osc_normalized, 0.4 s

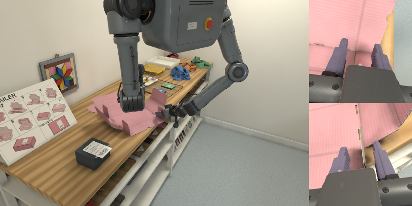R 239 -138 885, 86 -1 -50, -1 -100 0, 44. L 275 20 986, -1 0 -100, -100 1 1, 44. Base. Camera -616 671 1586, 66 -58 -47, -65 -76 3

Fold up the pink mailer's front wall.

[0.002, 0.000, 0.000, 0.001, -0.004, 0.000, 1.00, 0.000, 0.000, 0.000, 0.000, 0.000, 0.000, 0.06, 0.000, 0.000, 0.000]
